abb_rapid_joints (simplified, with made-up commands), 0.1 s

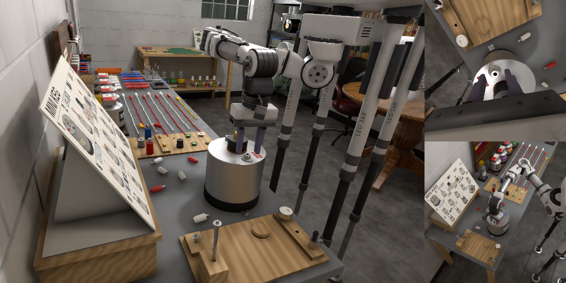R joints 51 99 -85 126 100 -89 10, 616 88 191, 0 0 -100, 91 -42 0, 41. Torso joints 656. Base. Camera 1103 533 518, -57 -70 -43, -80 60 7
MoveAbsJ [50.7,99.2,-85.1,125.9,100.2,-88.5,10.4], v10, fine, tool0;
g_MoveTo 40.8;
Set_torso [656.5];
Set_base [0.0,0.0,0.0];

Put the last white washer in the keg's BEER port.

MoveAbsJ [53.1,101.4,-80.7,126.0,104.5,-90.6,12.6], v200, fine, tool0;
Set_base [-0.2,-0.1,0.0];
